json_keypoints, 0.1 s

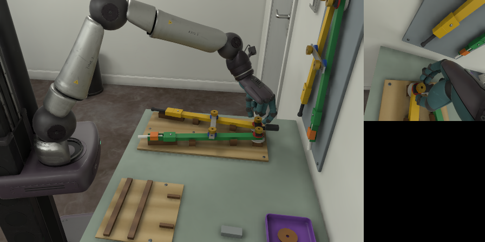R 666 16 69, -1 0 -100, 72 -69 -1, 35, tips 15 22 124, 24 72 125, 6 72 125, -10 41 63, -21 40 57. Base. Camera 335 -785 593, 9 83 -54, 99 -12 -1
{"arm": {"points": [667.1, 16.1, 189.1, 646.0, 35.1, 69.4, 685.6, -2.8, 68.9], "thumb": [14.8, 22.3, 124.0], "index": [23.9, 72.2, 125.2], "middle": [6.3, 72.0, 125.0], "ring": [-9.9, 40.7, 63.2], "little": [-21.5, 39.5, 57.1]}, "base": [0.0, 0.0, 0.000]}

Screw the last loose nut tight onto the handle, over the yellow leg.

{"arm": {"points": [667.8, 13.4, 192.4, 641.0, 20.1, 72.5, 693.7, 7.7, 72.3], "thumb": [14.7, 22.4, 124.0], "index": [23.9, 71.2, 125.2], "middle": [6.3, 71.6, 124.8], "ring": [-9.9, 40.7, 65.2], "little": [-21.4, 39.4, 58.3]}}
